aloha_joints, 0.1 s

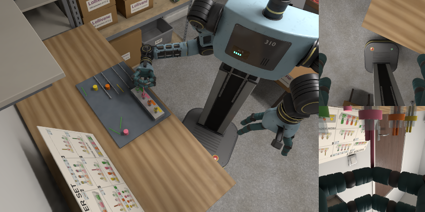R joints -30 -11 56 111 -70 81 -5, 306 -369 133, 91 42 0, -42 91 0, 0, tips 19 -5 108, 19 6 109, -19 5 108, -19 -5 108. L joints 102 37 -76 101 -76 109 -22, 434 127 370, 0 0 -100, 0 -100 0, 112, tips 19 66 131, 19 -66 131, -19 -66 131, -19 66 131. Torso joints 783. Base. Camera 830 -38 965, -48 -22 -85, -48 88 4
[1.782, 0.652, -1.325, 1.768, -1.320, 1.898, -0.391, 1.00, 0.019, 0.066, 0.131, 0.019, -0.066, 0.131, -0.019, -0.066, 0.131, -0.019, 0.066, 0.131, -0.530, -0.187, 0.975, 1.932, -1.220, 1.418, -0.090, 0.00, 0.019, -0.005, 0.108, 0.019, 0.006, 0.109, -0.019, 0.005, 0.108, -0.019, -0.005, 0.108, 0.783, 0.000, 0.000, 0.000]

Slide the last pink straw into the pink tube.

[1.782, 0.652, -1.325, 1.768, -1.320, 1.898, -0.391, 1.00, 0.019, 0.066, 0.131, 0.019, -0.066, 0.131, -0.019, -0.066, 0.131, -0.019, 0.066, 0.131, -0.526, -0.185, 0.971, 1.907, -1.222, 1.421, -0.112, 0.00, 0.019, 0.005, 0.100, 0.019, -0.011, 0.092, -0.019, -0.010, 0.095, -0.019, 0.010, 0.095, 0.783, 0.000, 0.000, 0.000]
